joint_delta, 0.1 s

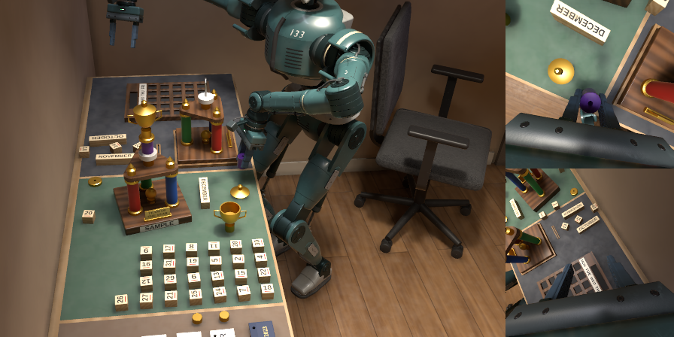R joints 97 81 -78 97 -75 83 -22, 469 -402 274, 36 31 -88, 65 -76 0, 62. L joints 104 41 -122 129 -111 61 74, 381 134 69, 24 -8 -97, -31 -95 0, 30. Torso joints 331. Base. Camera 1368 1315 1202, -52 -60 -60, -77 63 4

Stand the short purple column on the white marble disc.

R501500500500500501500500 L554484542523585520447470 B500500500
